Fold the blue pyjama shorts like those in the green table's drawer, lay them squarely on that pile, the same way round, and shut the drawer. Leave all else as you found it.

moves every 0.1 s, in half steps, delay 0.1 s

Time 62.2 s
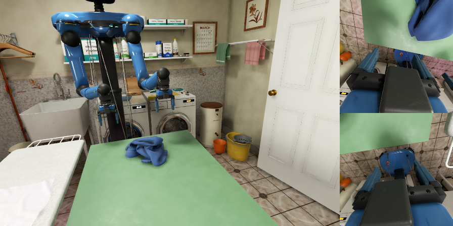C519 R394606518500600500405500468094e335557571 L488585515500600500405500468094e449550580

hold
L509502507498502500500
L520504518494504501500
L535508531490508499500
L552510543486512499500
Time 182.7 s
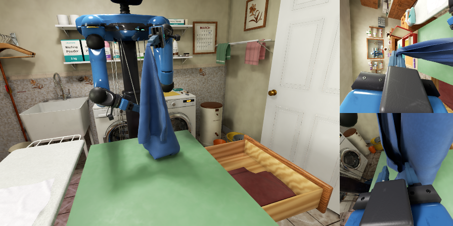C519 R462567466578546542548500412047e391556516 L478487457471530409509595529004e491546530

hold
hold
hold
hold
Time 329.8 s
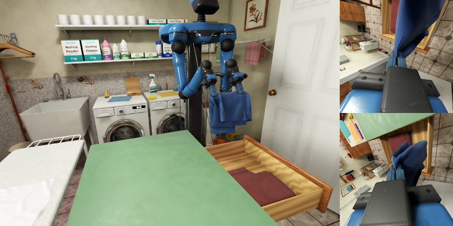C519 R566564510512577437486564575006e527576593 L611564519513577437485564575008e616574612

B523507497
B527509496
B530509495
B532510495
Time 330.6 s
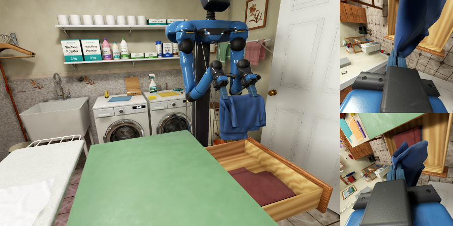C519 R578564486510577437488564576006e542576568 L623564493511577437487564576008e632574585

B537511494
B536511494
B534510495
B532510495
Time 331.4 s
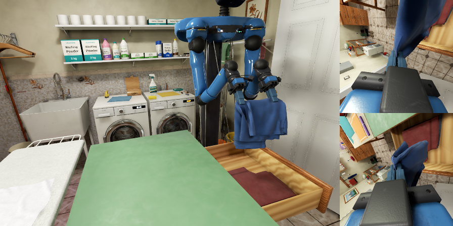C519 R589565461508577436490564576006e554576546 L635565467509577437489564576008e645574560

B513504498
B508502499
B504501500
hold
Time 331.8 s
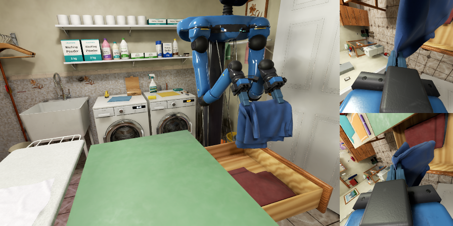C519 R592565455508577436490564576006e557576541 L637565461508577437490564576008e648574555

hold
hold
hold
hold
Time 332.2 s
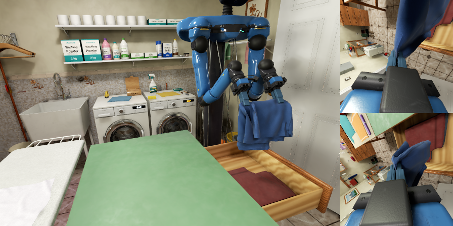C519 R592564456508577436490564576006e557576541 L637564461509577436490564576008e648574554

hold
hold
hold
hold
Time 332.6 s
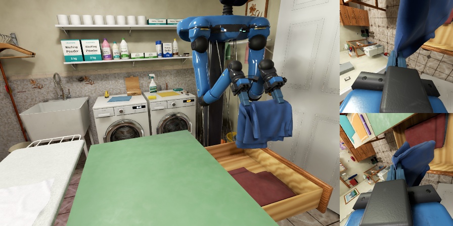C519 R592565455508577436490564576006e557576541 L637564461509577436490564576008e648574554

hold
hold
hold
hold
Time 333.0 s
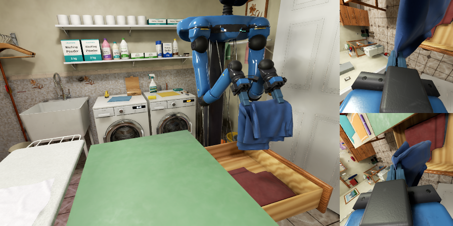C519 R592564455508577436490564576006e557576541 L637564461509577436490564576008e648574554

hold
hold
hold
hold
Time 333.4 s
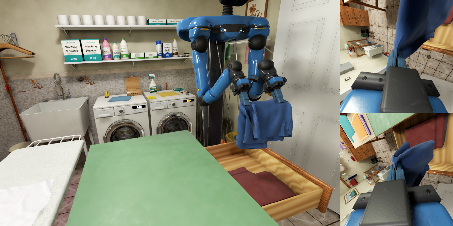C519 R592564456508577436490564576006e557576541 L637564461509577436490564576008e648574554

hold
hold
hold
hold
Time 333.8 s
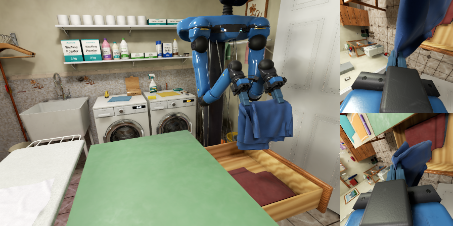C519 R592564455508577436490564576006e557576541 L637564461509577436490564576008e648574554

hold
hold
hold
hold
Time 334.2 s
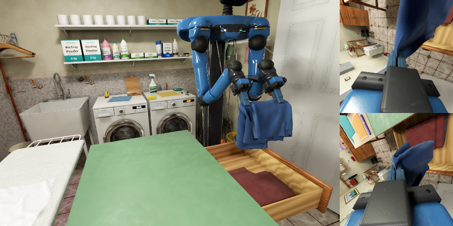C519 R592564455508577436490564576006e557576541 L637564461509577436490564576008e648574554

hold
hold
hold
hold
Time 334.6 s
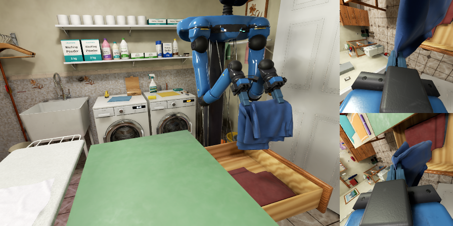C519 R592564455508577436490564576006e557576541 L637564461509577436490564576008e648574554

hold
hold
hold
R492502505500498500500 L493502507500498500500
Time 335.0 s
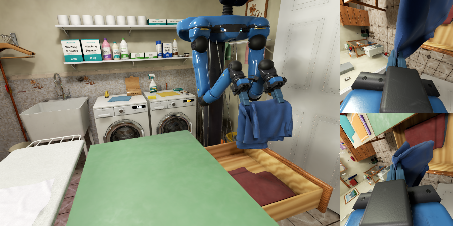C519 R592564455508577436490564576006e557576541 L637564461509577436490564576008e648574554

R485506510502498500500 L483506514502498500500
R475510514504496502500 L474510523504496500500
R470514517504494502500 L468514527504494502500
R468516519504494500500 L467516529504494502500
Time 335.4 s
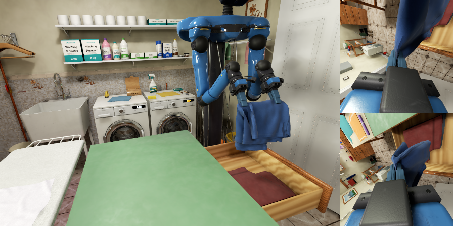C519 R588566458509578438488562577006e554576545 L633566465510578438488562577008e647575557

R468516519504494502500 L465516530504494500500
R468514519504494502500 L465516530506494501500
R468514519506494501500 L467516529506494501500
R468516519506494501500 L466514527504494502500
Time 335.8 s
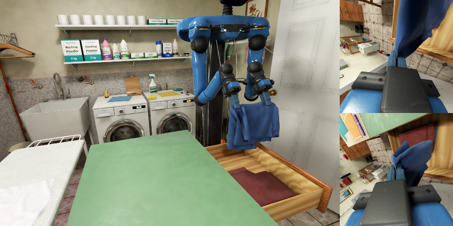C519 R580570462512580442484559579006e550577551 L625570471512581442483559579008e645575560

R468516519504494502500 L466514527504494502500
R468516519504494502500 L467516529506494501500
R470514519504494502500 L467516529506494501500
R475510514504494500500 L472512523504496500500
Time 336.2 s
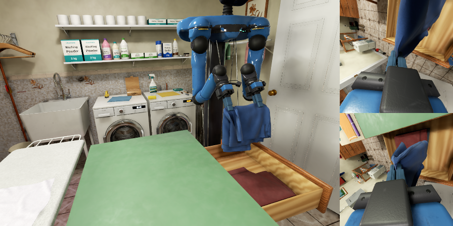C519 R573574466514583446479556580006e548577557 L618574477514583446479556580008e644575561

R483508510 L481508516502498500500
R490504505 L491504509
R498500502500500502500
hold
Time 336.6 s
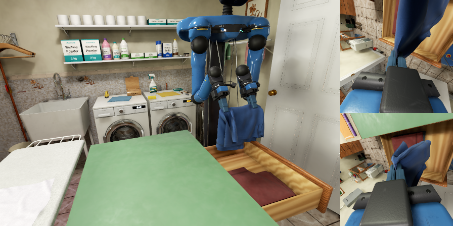C519 R570576468515583447478555580006e548577559 L614576480515584447477555580008e643575562

hold
hold
R498502500 L500500500
R500510500e500510498 L500508500e498510496
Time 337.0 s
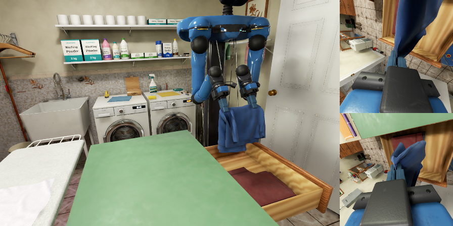C519 R570576468515584447477555581006e548577559 L614576480515584447477555581008e643575562

R500522502e502526496 L500522502e498524496
R500536502e500538498 L500536500e498538498
R500548500e500542504 L500548500e502542502
R500552500e499542506 L500552500e502544504
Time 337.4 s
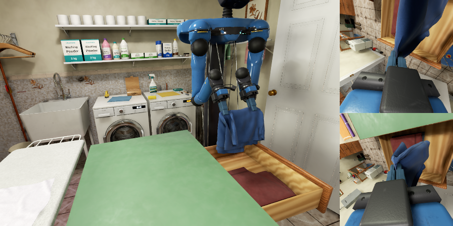C519 R570581468515584447477555581006e548582559 L614581480515584447477555581008e643580562

R500548500e500542504 L500548502e502542502
R500542500e500542500 L500544502e500542500
R500540500e500542498 L500540502e500542498
R500538500e502542498 L500538500e498540496
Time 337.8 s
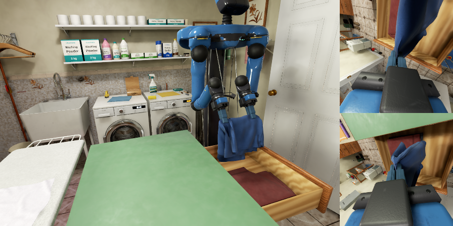C519 R570592468515584447477555581006e548592560 L614592480515584447477555581008e644590563

R500538500e502540498 L500538500e498540498
R498536502e502540498 L500538502e498540498
R498528502e503542490 L500530502e495540492
R500514500e503528488 L500514500e495526492
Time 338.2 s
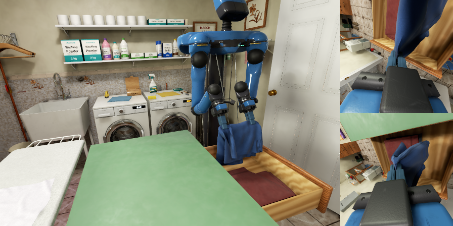C519 R570602468515584447477555581006e548603560 L614602480515584447477555581008e643602562

hold
hold
hold
hold
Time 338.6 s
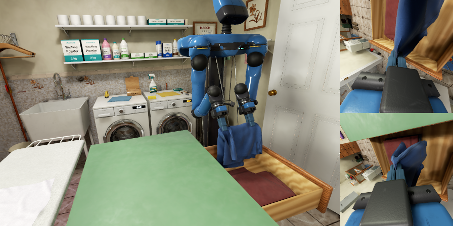C519 R570603468515584447477555581006e548605559 L614603480515584447477555581008e643603562

hold
R497508508502500500500 L499508508502498500500
R494516517504500500500 L496516517504498502500
R492522523504498502500 L494524523506500501500
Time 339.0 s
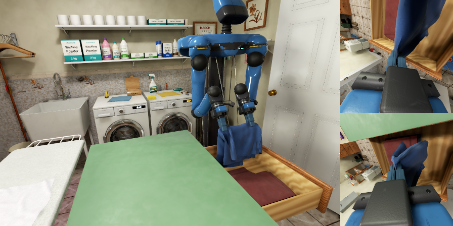C519 R570605469515584448477554581006e547604561 L614604481515584448477554581008e644603563

R494528523506498501500 L494530523506500501500
R496534517508500501500 L496532517506500501500
R498534504508500501500 L499534506508500503500
R501534494508500503500 L501536494510500503500
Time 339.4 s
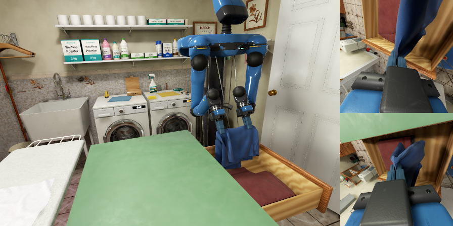C519 R569611473514587453476549584006e547604566 L613611485514587452476550583008e646604566

R505534487506500503500 L505536487508500503500
R507528485506500501500 L505528485506500501500
R505520487504500502500 L505518487504500502500
R503510492 L503508492
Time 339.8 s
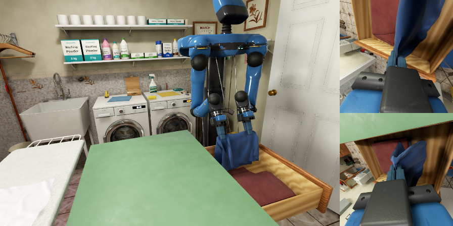C519 R569618470513589457475545586006e547604564 L614618483512590457475544586008e646604565

hold
hold
R498498502
hold
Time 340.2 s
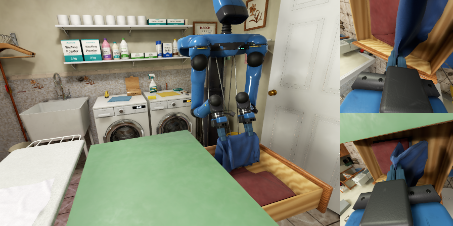C519 R570619469512590458475544586006e547604563 L614619481512590458475544586008e646604565

R500498500502500500500
L500500500502500500500
R500500500
hold
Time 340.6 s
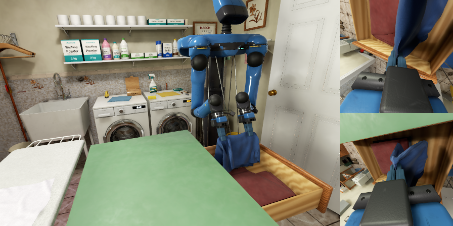C519 R570619469513590458475544587006e547604562 L614619482512590458475543587008e646603565

L500498502
hold
hold
hold
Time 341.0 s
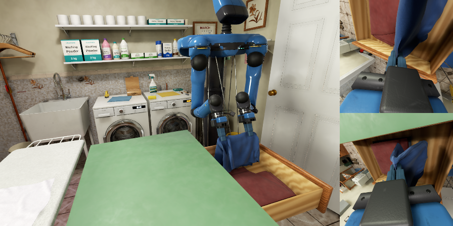C519 R570619469513590458475543587006e547604562 L614619482512590459475543587008e646603565

hold
hold
hold
hold
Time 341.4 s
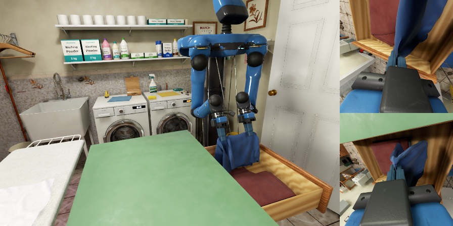C519 R570619469513590458475543587006e547604562 L614619482512590459475543587008e646603565

hold
hold
hold
hold
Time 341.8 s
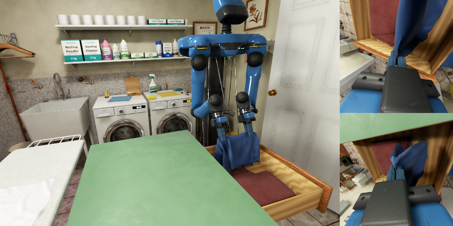C519 R570619469513590458475543587006e547604562 L614619482512590459475543587008e646603565

hold
L500500500
R501502494 L503504494
R505508485502500502500 L505506485502500500500
R508512477506500501500 L508512477506500501500
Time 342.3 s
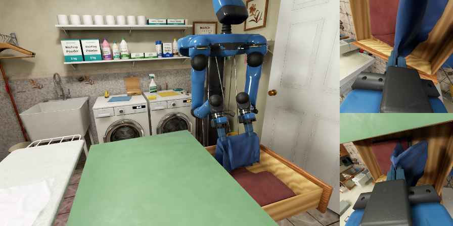C519 R570620468512590459475543587006e548605560 L614620480512590459475543587008e646603564

R509514469508502501500 L509516471508500501500
R509516467508502503500 L511516467506500501500
R509516469506500503490 L511516467506500501500
R511516469506500501500 L511514469506500501500
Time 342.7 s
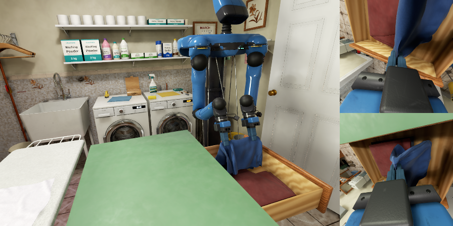C519 R572624461510593465475537589006e550605551 L617624473511593464474537589008e644602558

R511514469506500501500 L511514469506500501500
R511514469504500502500 L511514467504500502500
R511514467504500502500 L511514467504500502500
R511514467 L511514467504500502500
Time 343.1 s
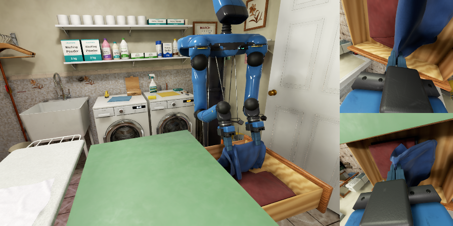C519 R575627453509594468474533591005e552604543 L619627466510594468474533591008e643601552

R511514467502500500500 L511514467504500502500
R511514467504500502500 L511512469
R511512467504500502500 L513512469502500502500
R511512467504500502500 L511514467504500502500
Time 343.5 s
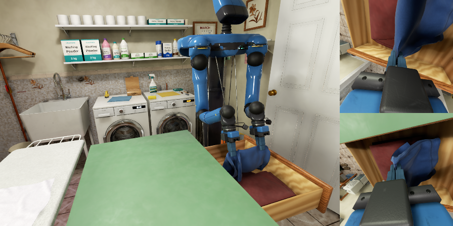C519 R577631446508595471474530592005e554603535 L622631458508595471474530592008e643599547

R511514467504500502500 L511516467504500502500
R511516469 L511514467504500500500
R511516469504500500500 L511516469504500500500
R509516469504500500500 L511518471502500502500
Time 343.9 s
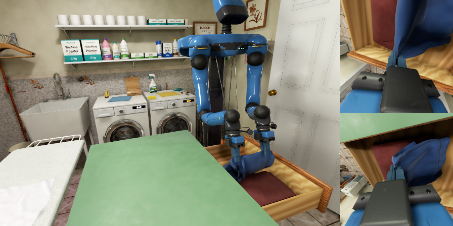C519 R580635438508596474474527593005e556601528 L624635451508596474474527593008e643596540

R509518469504500502500 L511518471502500502500
R509520471 L511518471504500502500
R511520471502500502500 L509518471
R509522471504500502500 L509522471504500500500
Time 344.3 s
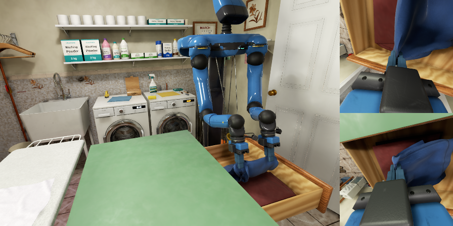C519 R582639432507597477474524593005e558598521 L626639444507597477473524593008e643593534

R509522471 L511522471504500502500
R509522473502500500500 L509522471502500502500
R509522473504500502500 L509522473502500502500
R508518479 L508518479502500500500
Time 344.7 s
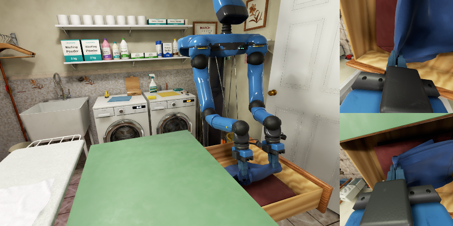C519 R584645425506598480473521594005e560595514 L628645437506598480473521594008e643589527

R507512485 L507512485502500500500
R501506494500500500500
hold
hold
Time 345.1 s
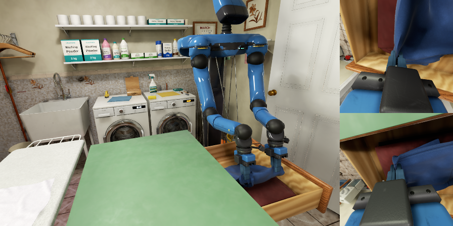C519 R585647423506598480473520594005e561593512 L629646435506598481473520594008e643587525

hold
L500500500
hold
R502500498 L500500498
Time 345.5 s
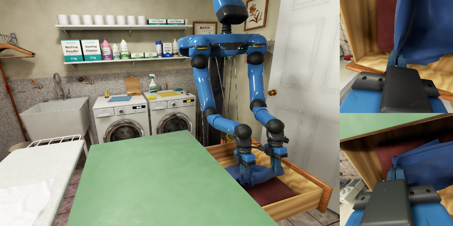C519 R585647423506598480473521594005e560593512 L629647435506598480473520594008e643587525

R501504494 L501504494
R503508490502500500500 L503508490
R505512485 L505514485502500500500
R506516481 L506516481
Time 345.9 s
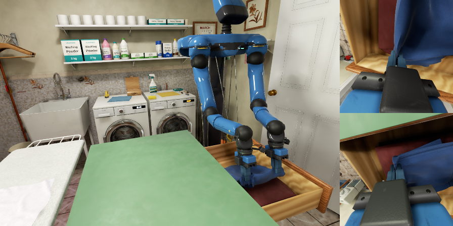C519 R585648422506598481473520594005e561592510 L630648434506598481473520594008e643586524

R506518479502500502500 L506516479502500502500
R506516479 L506518481
R506516481 L508516481
R506516481502500500500 L508516481
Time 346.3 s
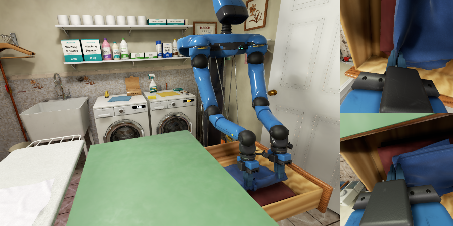C519 R587653417505598482473518595005e563588504 L631653429505598482473518594008e643581516

R506516479 L506516481502500502500
R504516480 L506518479
R504518480 L508518477
R504516480 L506516481
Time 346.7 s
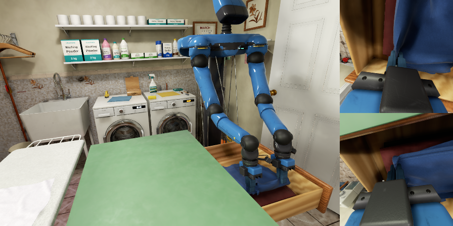C519 R588657412505599484473517595005e565583497 L633657424504599484473517595008e643572508

R502512484 L504510483
R501508490 L505506491e496432454
Le498462478
hold
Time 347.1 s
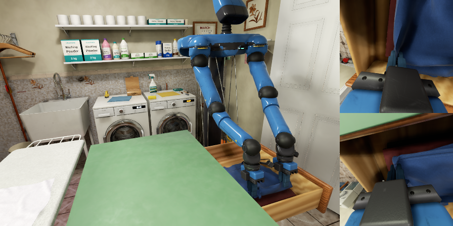C519 R589659410505598484473517595005e565580494 L633659422504598483473517595008e642559499

hold
hold
hold
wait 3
R496496498 L496496498498500498500e500532520
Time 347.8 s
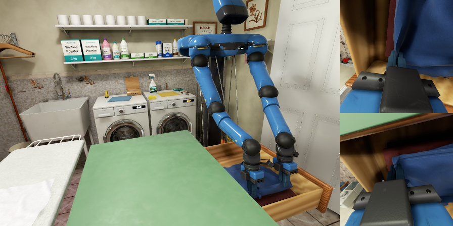C519 R589659410505598483473517595005e565580494 L633659422504598483473517595008e642559499

R492490497496498500500 L492492499496500498500e500562540
R489486493494498501500 L490488501494500499500
R487484491492498499500 L488484501494500497500
R487486491492498499500 L486486499494498497500
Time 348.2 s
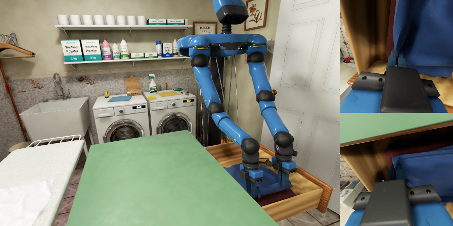C519 R587657409506598481472520594005e564582496 L632657422505598480473521594008e641571508

R487490493492498499500 L488488497492498497500
R491490491492498499500 L490490497492498497500
R493492493492498499500 L494494499492498497500
R495494494492500499500 L496496498492500497500
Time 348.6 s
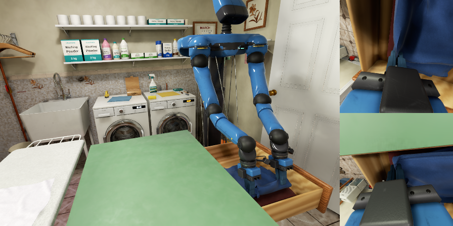C519 R585655407507597475471526592005e562585499 L629654421508596474472527592008e640576512

R498496496492500499500 L498498500494500499500
R498500496 L500500498
R500502496 L500504498
R502506496 L502506498
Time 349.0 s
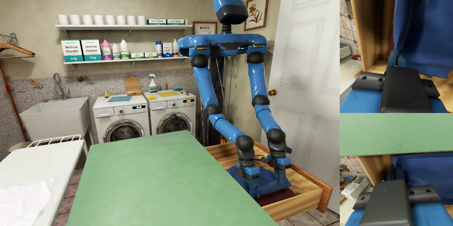C519 R584654406508595471471530591005e562586500 L629654421509595471472531591008e640577513

R502510496 L504510498
R504514498 L506514497
R504516498 L508516497
R504514500 L508514497
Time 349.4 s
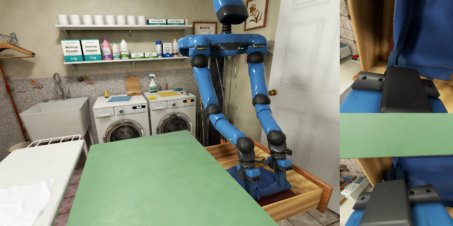C519 R585657406508595471471530591005e562584499 L629657420509595471472531591008e640575511

R504510500 L506510497
R502506500
hold
L502500502
